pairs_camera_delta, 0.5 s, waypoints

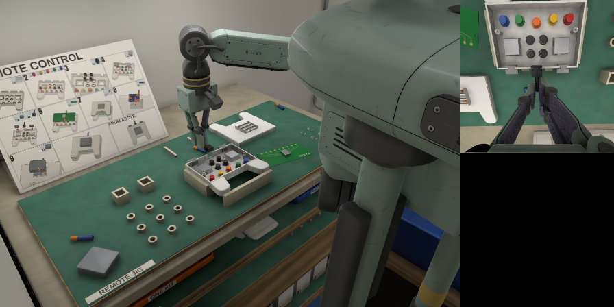R -76 -36 945, 1 85 53, -77 35 -53, 5. Base. Camera 551, -1 -85 -53

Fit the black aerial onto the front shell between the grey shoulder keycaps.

position x=-2 y=+6 z=+4 rotation rx=+0.0 ry=+0.1 rz=+0.1 grip=-5 | base forward=+0 left=+0 turn_left=+0.0
